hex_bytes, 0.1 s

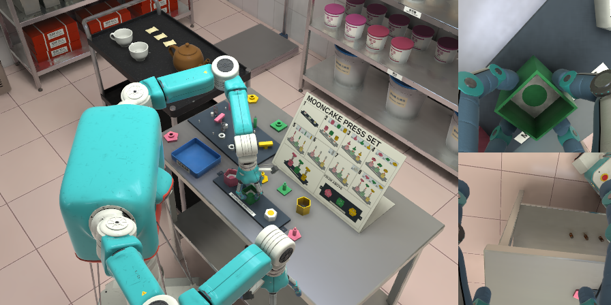R 95 1125 621, 0 100 0, -4 0 100, 126, tips 0 -73 123, 72 0 123, 0 72 123, -72 0 123. L 66 1295 1100, 9 99 -8, 63 -12 -77, 41, tips 0 28 122, 27 0 122, 0 -26 122, -27 0 122. Base. Camera 1339, 0 71 71, 100 1 0

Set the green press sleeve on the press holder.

8008008008008008000008008008008008008008008008008008008008048067EB800800800A7A80081D80281E8008028007E38027E3800802800800800
